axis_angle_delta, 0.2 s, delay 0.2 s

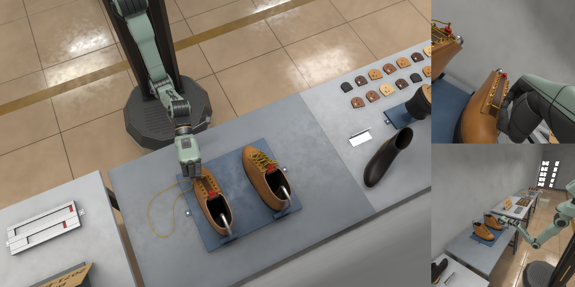R 731 98 109, 65 -2 -76, 76 -5 65, 0, tips 22 48 129, 25 63 131, 8 53 79, -14 50 70. Camera 1082 100 1236, -38 8 -92, 23 97 -2

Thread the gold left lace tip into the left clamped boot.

position: 0.1 0.6 -0.2; rotation: 0.73 0.35 0.59 0.4; gripper: 0.1; thumb: 0.0 0.4 -0.2; index: 0.0 -0.4 -0.2; middle: 0.0 0.0 0.0; ring: 0.0 0.0 0.0
